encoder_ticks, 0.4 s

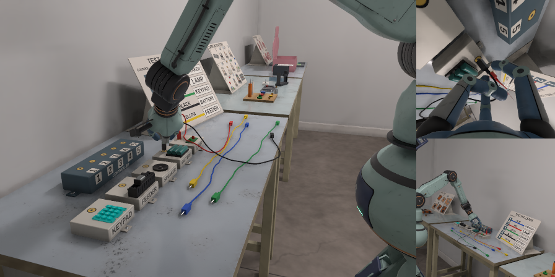R joints -6 44 99 -76 39 132, 579 -82 67, 33 -56 -76, 38 -66 65, 31, tips 0 29 103, 18 10 147, -18 10 147. Torso joints 284. Base. Camera 191 722 378, 29 -90 -33, -95 -31 0
1975,2546,3169,1184,2486,3550,31,0,29,103,18,10,147,-18,10,147,284,0,0,2048

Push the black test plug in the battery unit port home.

1975,2547,3168,1184,2487,3551,3,0,28,102,4,3,144,-5,3,144,284,0,0,2048
